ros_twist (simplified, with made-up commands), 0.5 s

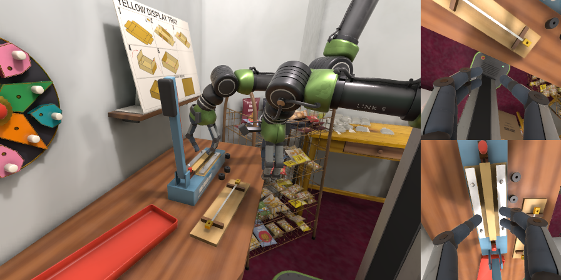R 537 12 106, -3 0 -100, -100 0 3, 30, tips 0 -24 145, 12 23 147, -12 23 146. L 316 107 118, 0 0 -100, 32 -95 0, 30, tips 0 24 145, 12 -23 146, -12 -23 146. Base. Camera 296 620 382, 31 -88 -35, -94 -34 2

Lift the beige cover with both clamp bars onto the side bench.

right_twist: {linear: {x: 0.000, y: -0.003, z: -0.025}, angular: {x: 0.00, y: 0.00, z: 0.00}}
right_gripper: {position: 0.010}
right_thumb: {thumb_x: 0.000, thumb_y: 0.022, thumb_z: 0.000}
right_index: {index_x: 0.000, index_y: -0.023, index_z: 0.000}
right_middle: {middle_x: 0.000, middle_y: -0.022, middle_z: 0.000}
left_twist: {linear: {x: 0.000, y: 0.000, z: 0.000}, angular: {x: 0.00, y: 0.00, z: 0.00}}
left_gripper: {position: 0.030}
left_thumb: {thumb_x: 0.000, thumb_y: 0.000, thumb_z: 0.000}
left_index: {index_x: 0.000, index_y: 0.000, index_z: 0.000}
left_middle: {middle_x: 0.000, middle_y: 0.000, middle_z: 0.000}
cmd_vel: {linear: {x: 0.000, y: 0.000}, angular: {z: 0.000}}
